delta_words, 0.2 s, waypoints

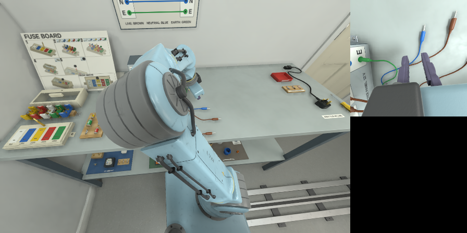R 98 389 455, 39 91 16, 37 1 -93, 25. Camera 1330, 0 78 62, 100 0 0

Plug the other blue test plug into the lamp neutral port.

R right 39 down 27 near 6 tipnear 1 cw 10
